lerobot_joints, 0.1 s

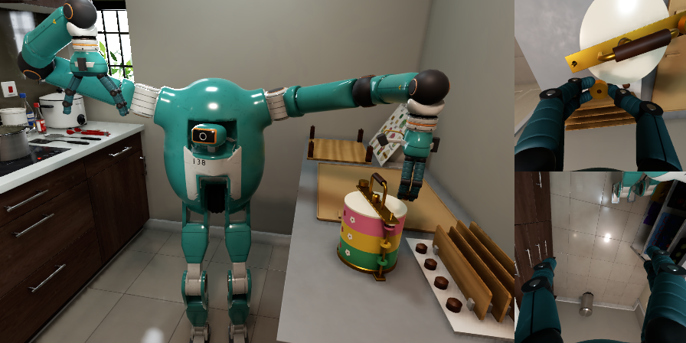R joints 109 95 -56 119 128 -112 -31, 288 -301 357, 0 0 -100, 0 100 0, 126, tips 0 -75 146, 12 74 147, -12 74 147. L joints 97 74 -79 59 -78 97 161, 534 469 221, 0 0 -100, -91 42 0, 18, tips 0 18 145, 12 -15 146, -12 -18 146. Torso joints 482. Base. Camera 1173 67 519, -93 8 -36, 7 100 3
{"right_j1.pos": 108.5, "right_j2.pos": 95.0, "right_j3.pos": -56.1, "right_j4.pos": 118.9, "right_j5.pos": 128.3, "right_j6.pos": -112.4, "right_j7.pos": -31.2, "right_grip.pos": 100, "right_thumb_x.pos": 0.0, "right_thumb_y.pos": -74.9, "right_thumb_z.pos": 145.6, "right_index_x.pos": 11.5, "right_index_y.pos": 73.6, "right_index_z.pos": 146.7, "right_middle_x.pos": -11.5, "right_middle_y.pos": 73.6, "right_middle_z.pos": 146.7, "left_j1.pos": 97.2, "left_j2.pos": 74.5, "left_j3.pos": -79.0, "left_j4.pos": 58.8, "left_j5.pos": -78.5, "left_j6.pos": 97.4, "left_j7.pos": 161.3, "left_grip.pos": 14, "left_thumb_x.pos": 0.0, "left_thumb_y.pos": 18.1, "left_thumb_z.pos": 145.4, "left_index_x.pos": 11.5, "left_index_y.pos": -15.1, "left_index_z.pos": 146.4, "left_middle_x.pos": -11.5, "left_middle_y.pos": -18.1, "left_middle_z.pos": 145.8, "t1.pos": 482.1, "forward.pos": 0.0, "left.pos": 0.0, "turn_left.pos": 0.0}

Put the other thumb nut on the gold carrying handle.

{"right_j1.pos": 108.6, "right_j2.pos": 95.0, "right_j3.pos": -56.0, "right_j4.pos": 118.9, "right_j5.pos": 128.4, "right_j6.pos": -112.4, "right_j7.pos": -31.1, "right_grip.pos": 100, "right_thumb_x.pos": 0.0, "right_thumb_y.pos": -74.9, "right_thumb_z.pos": 145.6, "right_index_x.pos": 11.5, "right_index_y.pos": 73.6, "right_index_z.pos": 146.8, "right_middle_x.pos": -11.5, "right_middle_y.pos": 73.6, "right_middle_z.pos": 146.8, "left_j1.pos": 98.5, "left_j2.pos": 68.8, "left_j3.pos": -79.1, "left_j4.pos": 53.3, "left_j5.pos": -79.4, "left_j6.pos": 97.8, "left_j7.pos": 161.5, "left_grip.pos": 2, "left_thumb_x.pos": 0.0, "left_thumb_y.pos": 8.4, "left_thumb_z.pos": 141.9, "left_index_x.pos": 11.5, "left_index_y.pos": -7.2, "left_index_z.pos": 143.5, "left_middle_x.pos": -11.5, "left_middle_y.pos": -10.2, "left_middle_z.pos": 143.0, "t1.pos": 482.2, "forward.pos": 0.0, "left.pos": 0.0, "turn_left.pos": 0.0}
